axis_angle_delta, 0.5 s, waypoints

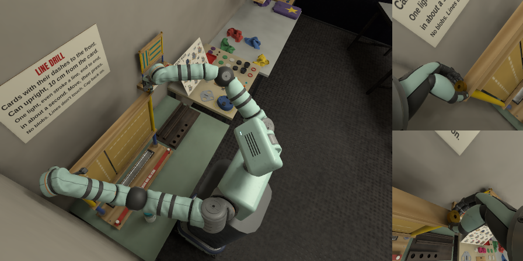R 616 -127 621, -1 0 -100, 94 -35 -1, 21, tips 10 22 104, 20 56 105, 5 55 105. L 585 433 621, 0 0 -100, -99 12 0, 23, tips 13 -21 104, 20 -56 105, 5 -58 105. Base. Camera 65 466 1481, 21 -51 -84, -85 -52 10

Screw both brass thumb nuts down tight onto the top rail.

right position: 0.2 0.1 -0.1; rotation: -0.03 -0.01 -1.00 25.9; gripper: 0.3; thumb: 0.6 0.5 0.0; index: -0.1 -0.3 -0.1; middle: 0.0 -0.3 0.0
left position: 0.2 0.1 -0.1; rotation: -0.15 0.37 -0.92 0.1; gripper: 0.6; thumb: 0.1 -1.9 -0.5; index: -0.2 0.9 -0.2; middle: -0.1 1.0 -0.3
base: 0.0 0.0 0.0
